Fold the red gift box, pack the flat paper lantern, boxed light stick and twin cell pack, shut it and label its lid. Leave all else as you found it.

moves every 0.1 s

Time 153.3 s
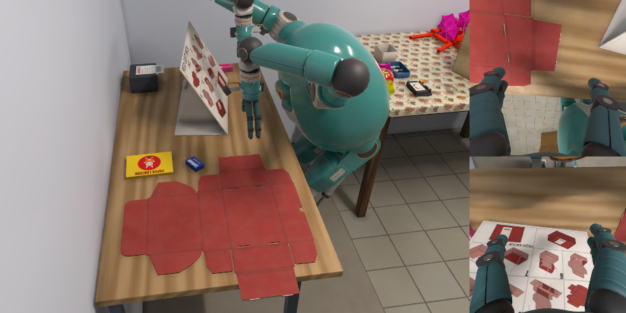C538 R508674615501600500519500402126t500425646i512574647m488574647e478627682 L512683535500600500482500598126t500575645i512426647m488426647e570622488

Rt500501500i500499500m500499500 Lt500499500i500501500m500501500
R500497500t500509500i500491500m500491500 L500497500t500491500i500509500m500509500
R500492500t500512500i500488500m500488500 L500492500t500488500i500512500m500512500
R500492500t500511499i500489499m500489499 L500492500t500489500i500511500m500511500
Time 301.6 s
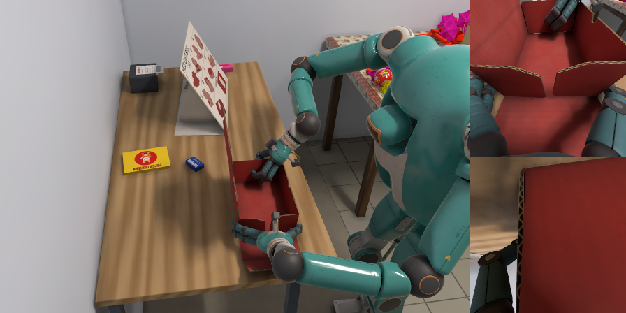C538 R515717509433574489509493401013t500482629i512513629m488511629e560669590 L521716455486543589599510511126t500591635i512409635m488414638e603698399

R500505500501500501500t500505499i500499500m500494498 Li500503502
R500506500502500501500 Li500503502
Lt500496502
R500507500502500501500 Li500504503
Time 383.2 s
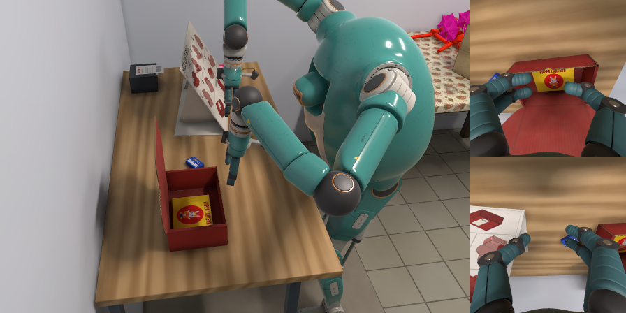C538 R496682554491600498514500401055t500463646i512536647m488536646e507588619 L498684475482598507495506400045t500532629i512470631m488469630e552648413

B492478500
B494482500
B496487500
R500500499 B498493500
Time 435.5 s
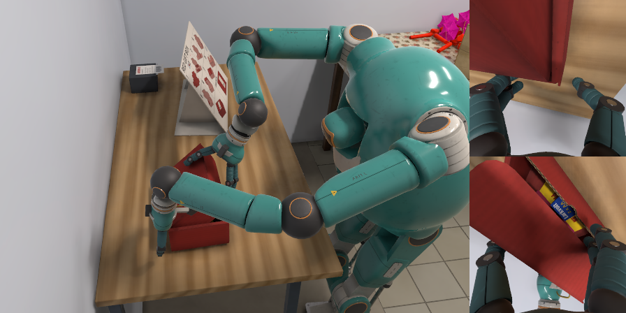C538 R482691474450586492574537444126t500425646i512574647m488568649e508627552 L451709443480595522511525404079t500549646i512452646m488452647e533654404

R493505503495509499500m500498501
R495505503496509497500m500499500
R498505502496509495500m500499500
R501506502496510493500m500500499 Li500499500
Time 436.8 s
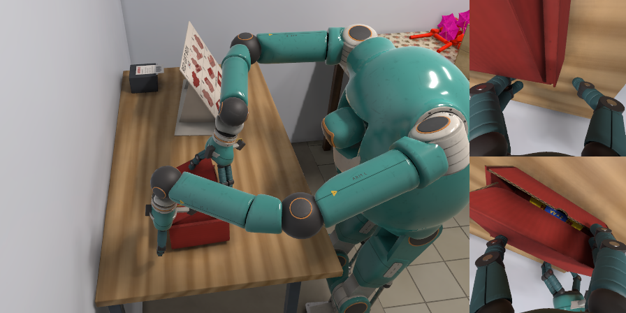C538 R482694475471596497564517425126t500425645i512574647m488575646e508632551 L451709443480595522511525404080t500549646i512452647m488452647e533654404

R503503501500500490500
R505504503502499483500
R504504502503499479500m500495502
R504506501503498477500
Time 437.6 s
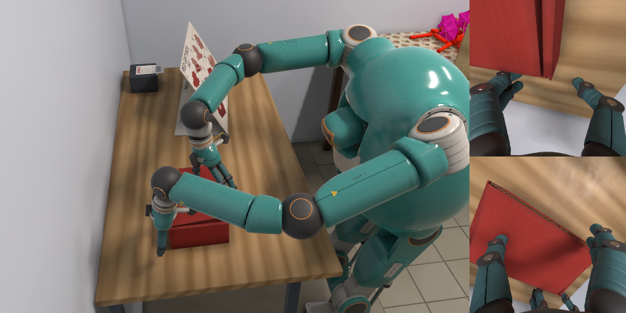C538 R486697476519598503570489429126t500425646i512574647m488572647e509637540 L451709443480595522511525404079t500549646i512453647m488452647e533654404

R501505499501499490500
R501504499500499493500
R501503499500499496500
hold
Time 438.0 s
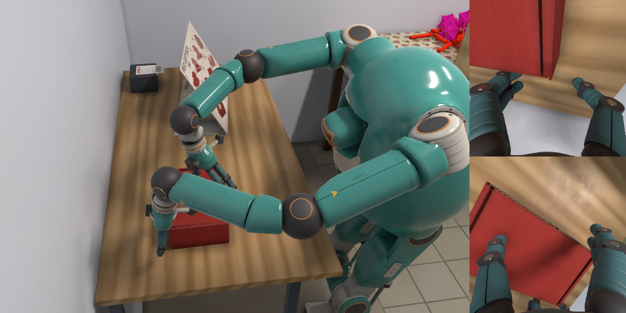C538 R486698476529595505570482430126t500423645i512574647m488573647e510638535 L451709443480595522511525404080t500549646i512452647m488452647e533654404

Rt500505501
hold
R501500500t500508501i500496500m500496500 L499499500t500496500i500504500m500504500
R500494501t500514501i500488500m500488500 L498494498t500488500i500512500m500512500
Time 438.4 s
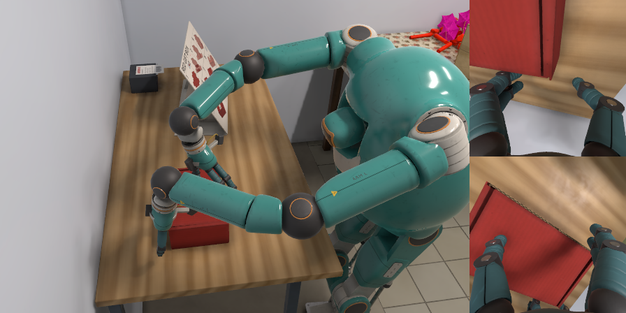C538 R486698476529595505569483430126t500425645i512572647m488572647e510638535 L451709443480595522511525404078t500548646i512453647m488452647e533654404

R499485503499500500500t500513501i500488500m500489500 L498487497i500512500
R496473508498498503500t500510500i500489500m500490500e497482513 L498478493500500501500t500491500i500512500m500512500
R493465512498495506500t500506500i500489500m500490500e496476519 L498473490500500503500t500489500i500512500m500512500
R490462515497492510500t500505500i500489500m500489500e497475524 L501471486499500505500t500488500i500512500m500512500e506488478
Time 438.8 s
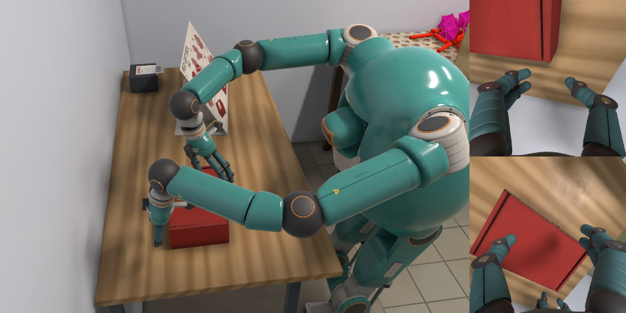C538 R484687479525597504573484433100t500441646i512557647m488558647e508631540 L450700440477595522510525404050t500535646i512468647m488467647e533650401

R488464516496490512500t500505499i500489499m500490499e499477527 L507475482499501506500t500488500i500512500m500512500
R484461518495488516500t500506499i500489499m500489499 L513475476498502508500t500497499i500503499m500503499
R483462520495486518500t500507500i500488500m500489500 L520482471496504507500t500490497i500508498m500509498
R482463521495485518500t500508500i500487500m500488500 L525486468495507503500t500497499i500502499m500502499
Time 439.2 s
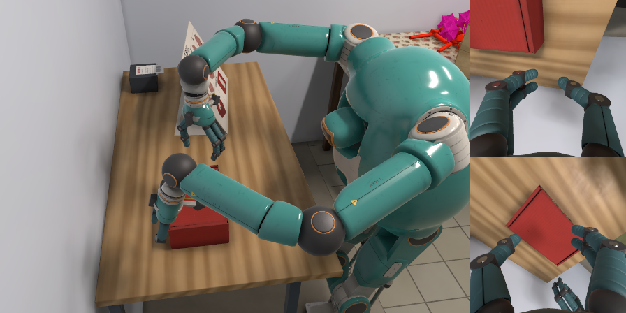C538 R478671487501600499586499448079t500448646i512543646m488544646e509621554 L455690429468593519504522403029t500524645i512477646m488477646e541648386

R482463522495485518500t500509500i500488500m500488500 L528488466494509500500t500490497i500508498m500508498
R482465523495485519500t500509500i500488500m500488500 L532491464493510497500t500501502i500500501m500500501
R483467524494485519500t500509500i500488500m500488500 L534492463492511495500t500497500i500503500m500503500
R484470526494485519500t500510500i500489500m500488500 L534493463491511494500t500504502i500497501m500497501
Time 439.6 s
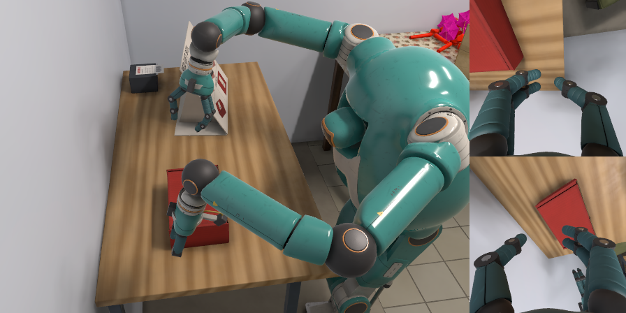C538 R469655496474596488592521468053t500458646i512528646m488530647e512615570 L469685414473595514490511401021t500519645i512481646m488481646e551644373

R484473528495485519500t500512500i500495500m500495500 L534493464491512494500t500502501i500499501m500499501
R485476530495485519500t500512500i500496500m500495500 L534493464491512494500
R485478531494485519500t500512500e525500546 L534493464491511495500
R485480532494485519500t500503499i500497499m500496499 L535494463491511495500
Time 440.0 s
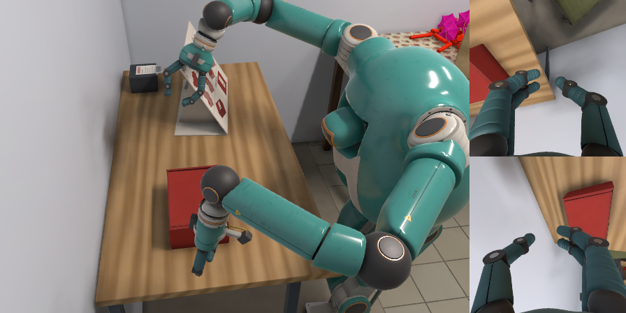C538 R462644509452583472588546486032t500473646i512522646m488522647e521614590 L484682398481598504473499404024t500521645i512480647m488480647e562639364

R485480531494485519500t500508497i500492498m500491498 L533494466492511494500
R485480531495485519500t500503499i500499500m500499500 L520497479495507496500
R486481530495486517500t500509498i500496499m500496499
R491489519497492511500t500500501i500504501m500504501
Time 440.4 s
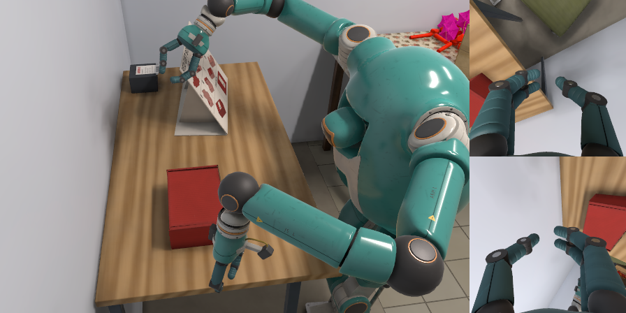C538 R455635521439565454573568499021t500479644i512517645m488518646e534616606 L494681388486599498463493407024t500521645i512480647m488480647e569635359

Rt500501500i500500501m500499500
Rt500497502i500504501m500503501
R500500499 L500500499
hold
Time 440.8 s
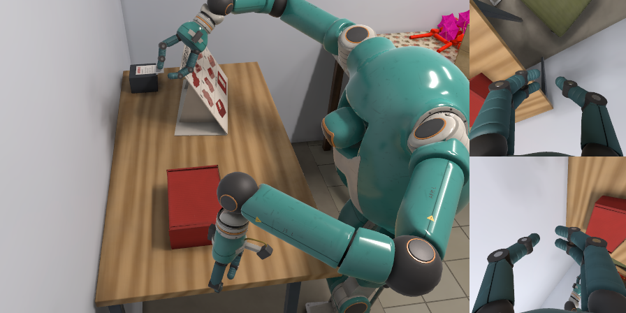C538 R454634523438562452571571500024t500478645i512520646m488520646e536617608 L493681388486599498463493407024t500521645i512480647m488480647e569635359

hold
hold
hold
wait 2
L500499501 B500498500
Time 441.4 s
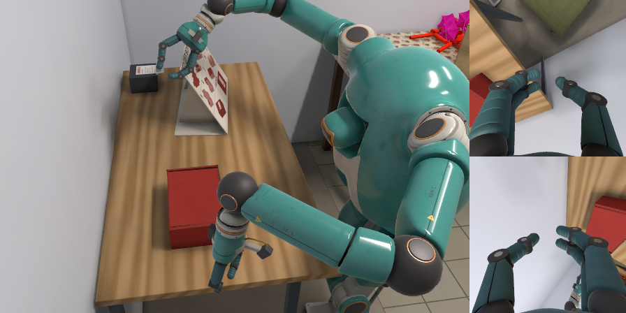C538 R454634523438562452571571500026t500478646i512521646m488520646e536617608 L493681388486599498463493407024t500521645i512480647m488480647e569635359

B500495500
B500493500
L499500501 B501491500
B501489500
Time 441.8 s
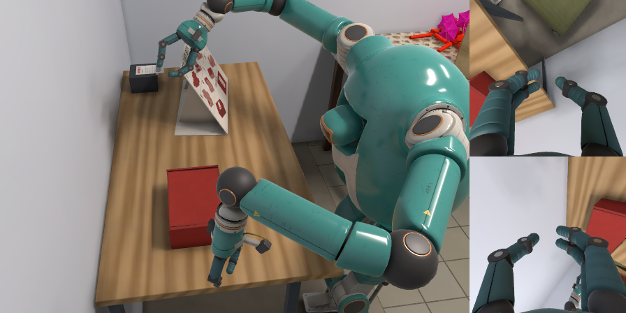C538 R454633526438562452571571500026t500478646i512521646m488520646e535617610 L493681391486599498463493407024t500521645i512480647m488480647e568635362

B501486500
B501484500
B501482500
B501481500
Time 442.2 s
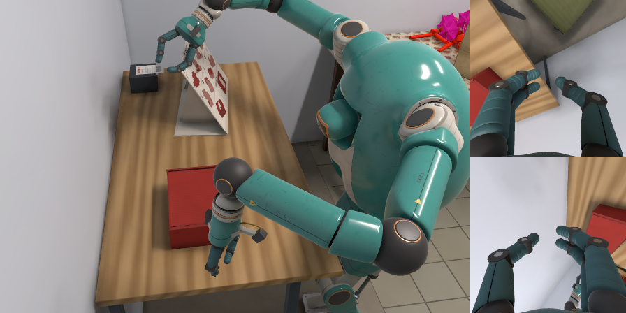C538 R452634534438562452571571500026t500478646i512521646m488520646e534617617 L491681399486599498463493407024t500521645i512480647m488480647e567635369

B501479500
B501476500
B501474500
B501473500
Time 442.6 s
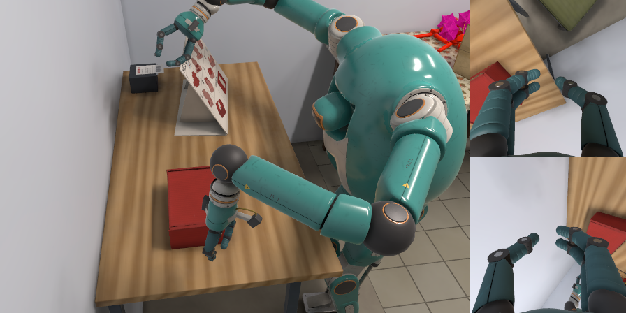C538 R450634544438562452571571500026t500478646i512521646m488520646e532617627 L489681409486599498463493407024t500521645i512480647m488480647e565635379

B501471500
B501470500
B502468500
B502467500
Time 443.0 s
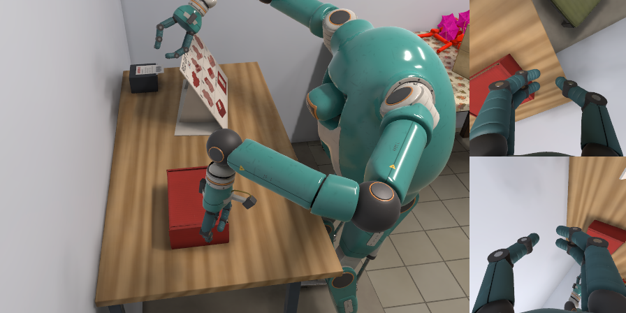C538 R448633557438562452571571500026t500478646i512521646m488520646e529617640 L487681422486599498463493407024t500521645i512480647m488480647e562635392

B502465501
B501465501
B501464500
B502463500
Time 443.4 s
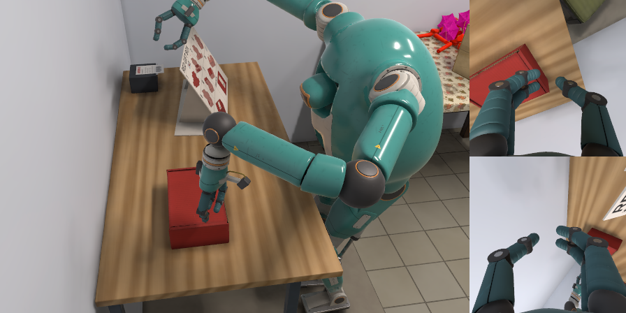C538 R445633572438562452571571500026t500478646i512521646m488520646e526617655 L484681438486599498463493407024t500521645i512480647m488480647e560635407

B502461500
B502461500
B502460500
B502460500
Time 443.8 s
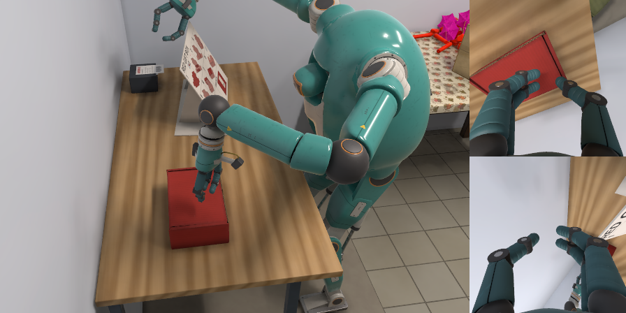C538 R442634590438562452571571500026t500478646i512521646m488520646e523617672 L481681455486599498463493407024t500521645i512480647m488480647e556635424

B502460500
B502460500
B502460500
B501460500
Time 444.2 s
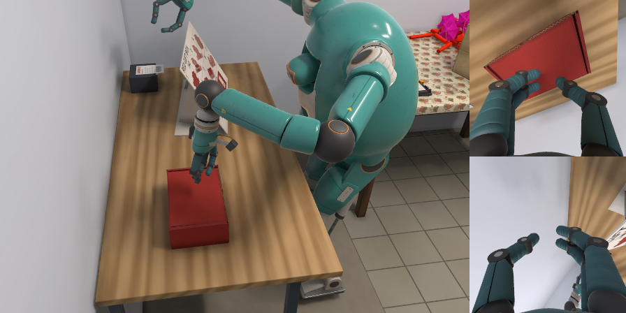C538 R438634607438562452571571500026t500478646i512521646m488520646e520617689 L477681472486599498463493407024t500521645i512480647m488480647e553635441

B501461500
B502461500
B502461500
B502462500
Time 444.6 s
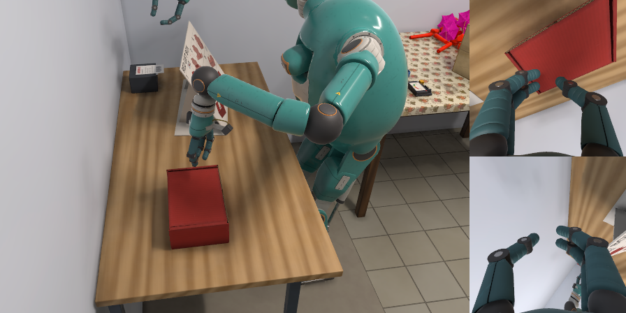C538 R435634624438562452571571500026t500478646i512521646m488520646e517617706 L474681489486599498463493407024t500521645i512480647m488480647e550635458

B502463500
B502463501
B502464501
B501466500
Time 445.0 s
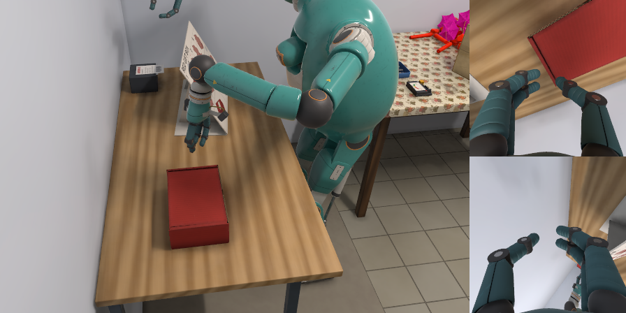C538 R432634639438562452571571500026t500478646i512521646m488520646e513617722 L471681504486599498464493407024t500521645i512480647m488480647e547635474

B501467500
B501469500
B502470500
B502472500
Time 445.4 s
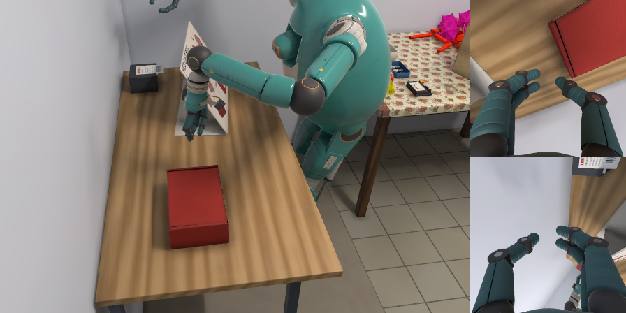C538 R430634653438562452571571500026t500478646i512521646m488520646e511617736 L469681518486599498464493407024t500521645i512480647m488480647e545635487

B501473500
B501475500
B501477500
B501479500
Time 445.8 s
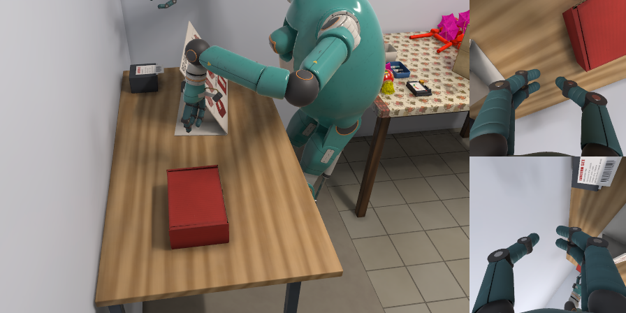C538 R428634663438562452571571500026t500478646i512521646m488520646e509617747 L467681528486599498464493407024t500521645i512480647m488480647e542635498

B501481500
B501483500
B501485500
B500487500
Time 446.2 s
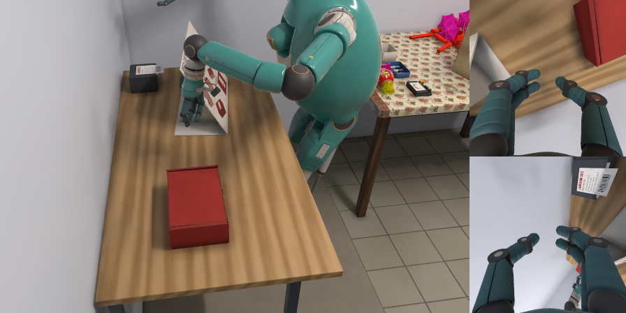C538 R426634670438562452571571500026t500478646i512521646m488520646e507617754 L465681535486599498464493407024t500521645i512480647m488480647e541635506

B500489500
B500491500
B501494500
B501496500
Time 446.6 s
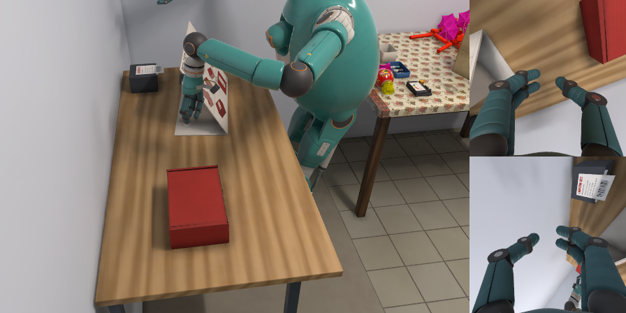C538 R426634674438562452571571500026t500478646i512521646m488520646e507617758 L465681539486599498464493407024t500521645i512480647m488480647e540635510

hold
hold
hold
R498509506500498500500
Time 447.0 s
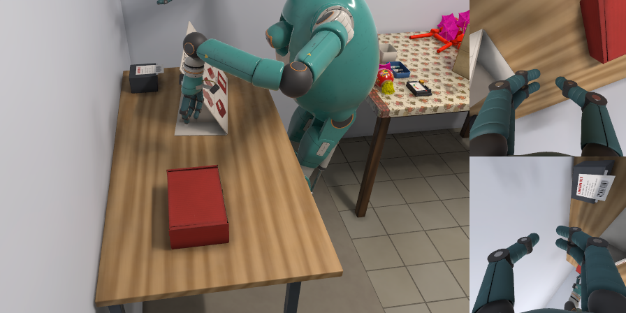C538 R426634674438562451571571500026t500478646i512521646m488520646e506617758 L465681539486599498464493407024t500521645i512480647m488480647e540635510

R496520513500496500500
R497532517500495500500
R500540517500494500500
R503546513500494500500
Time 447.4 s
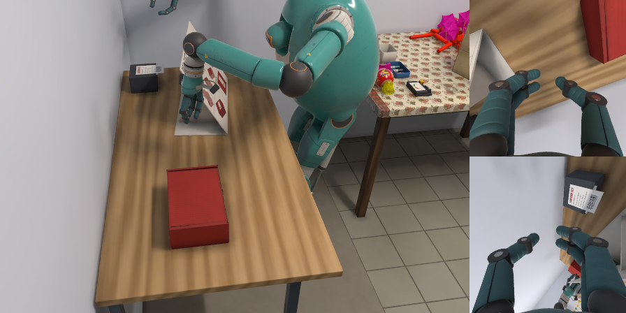C538 R425649681442562447571571506026t500478646i512521646m488520646e511621763 L465681539486599498464493407024t500521645i512480647m488480647e540635510

R505547508500495500500
R508547503500496500500
R510547499500497500500
R510543496500498500500e502512502
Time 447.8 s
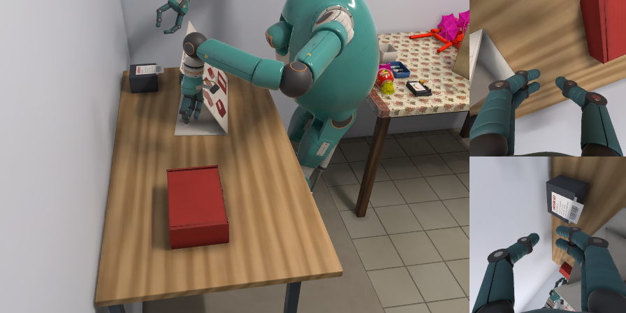C538 R428669681445562444570571510026t500478646i512521646m488520646e514628766 L465681539486599498464493407024t500521645i512480647m488480647e540635510

R508539494500498500500
R505534493
R504531491
R503527490
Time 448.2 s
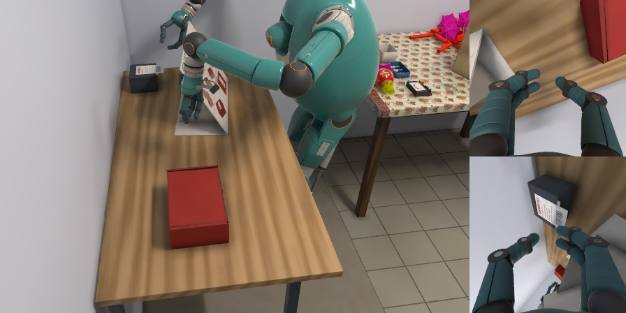C538 R430684678446562443570571511026t500478646i512521646m488520646e513634765 L465681539486599498464493407024t500521645i512480647m488480647e540635510

R502524490
R502523491
R502522491
R501514494
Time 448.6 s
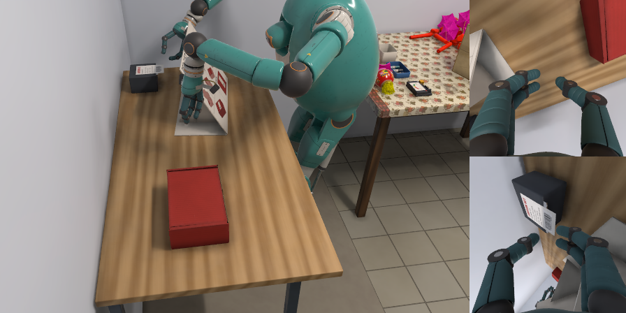C538 R431693674446562443570571510026t500478646i512521646m488520646e511641763 L465681539486599498464493407024t500521645i512480647m488480647e540635510

hold
hold
hold
R499505498
R498510496
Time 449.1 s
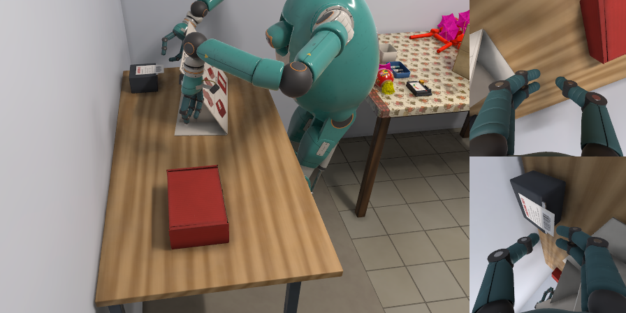C538 R431694673446562443570571510026t500478646i512521646m488520646e510643762 L465681539486599498464493407024t500521645i512480647m488480647e540635510

R498515494
R497517492
R494515491
R492509491
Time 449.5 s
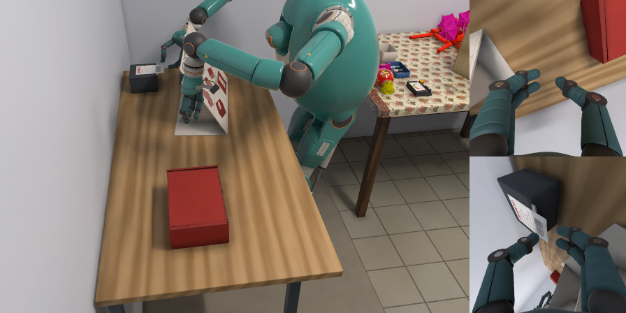C538 R429701670446562443570571510026t500478646i512521646m488520646e508648759 L465681539486599498464493407024t500521645i512480647m488480647e540635510

R490504492
R489502492
R488501493
R488500494
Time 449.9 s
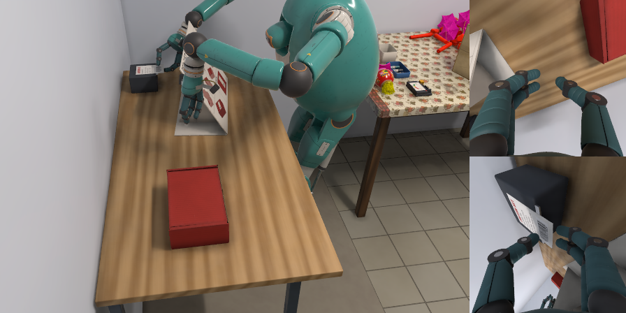C538 R425702667446562443570571510026t500478646i512521646m488520646e504650755 L465681539486599498464493407024t500521645i512480647m488480647e540635510

R493500496
hold
hold
Rt500505500i500496500m500496500
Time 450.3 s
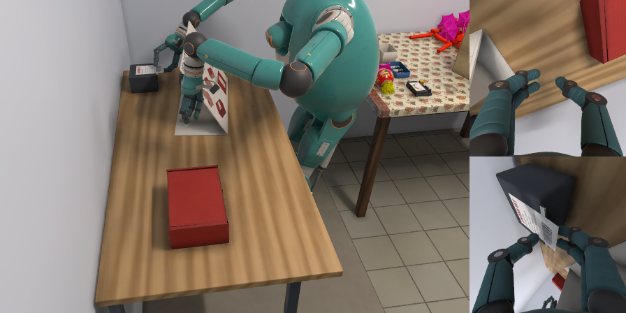C538 R423702666446562443570571510026t500478646i512521646m488520646e503650753 L465681539486599498464493407024t500521645i512480647m488480647e540635510

hold
Rt500505500i500496500m500495500
Rt500505500i500496500m500495500
Rt500505500i500496500m500495500
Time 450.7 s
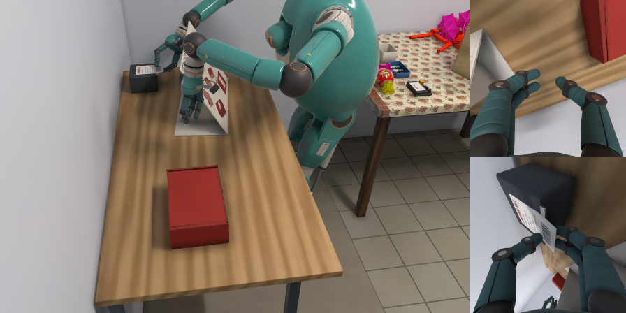C538 R423702666446562443570571510015t500484646i512517646m488515646e503650753 L465681539486599498464493407024t500521645i512480647m488480647e540635510

Rt500505500i500496500m500495500
Rt500505500i500496500m500495500
Rt500505500i500496500m500495500
Rt500505500i500496500m500495500
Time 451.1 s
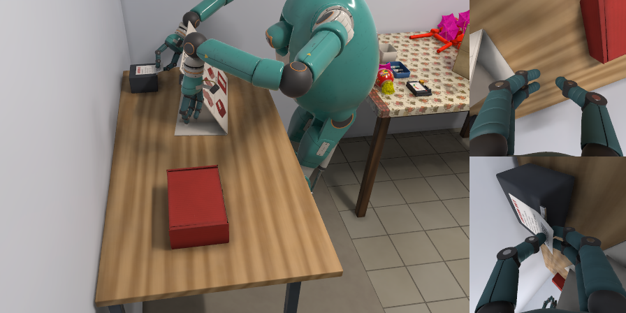C538 R423702666446562443570571510005t500489646i512512646m488510647e503650753 L465681539486599498464493407024t500521645i512480647m488480647e540635510

Rt500500499i500495500m500499500
Ri500495500m500500499
Rt500500499i500495500
Rt500503499i500499499m500497499
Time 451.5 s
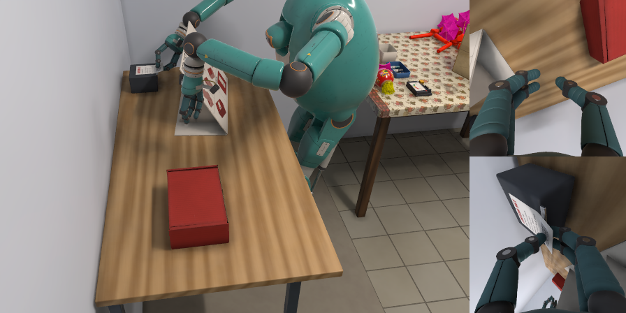C538 R423702666446562443570571510002t500489645i512507647m488510647e503650753 L465681539486599498464493407024t500521645i512480647m488480647e540635510

Rt500508497i500497498m500493498
Rt500512495i500494497m500490496
Rt500510496i500496498m500492497
Rt500510496m500491497
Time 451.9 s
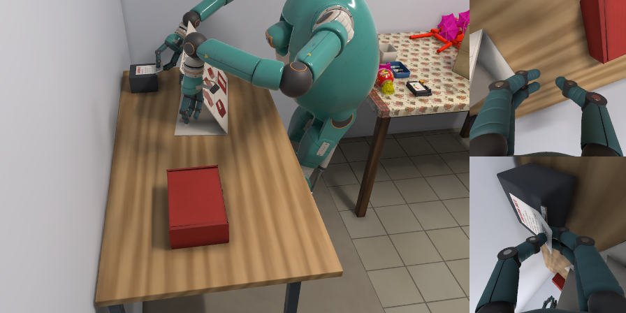C538 R423702666446562443570571510000t500491645i512504645m488509646e503650753 L465681539486599498464493407024t500521645i512480647m488480647e540635510

R503499501t500511495i500496498m500490496
R506497501t500512494i500495498m500489496
R510494502m500491496
R512492503t500510495i500496498m500493497
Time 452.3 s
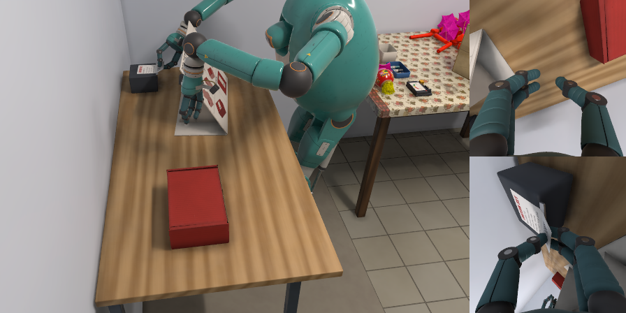C538 R425701666446562443570571510000t500492645i512505645m488506646e504650755 L465681539486599498464493407024t500521645i512480647m488480647e540635510

R512490504t500507497i500496498m500496498
R509488506
R506485508
R505482511
